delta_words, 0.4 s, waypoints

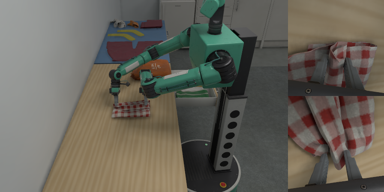R -229 1071 1475, -1 92 -38, -3 -38 -92, 30. L -16 1076 1479, 0 93 -37, -2 -37 -93, 30. Base. Camera 1896, -2 57 82, 100 3 0

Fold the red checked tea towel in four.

R up 1 tipaway 2 open 12 L up 3 near 1 tipaway 2 open 12 B500500500
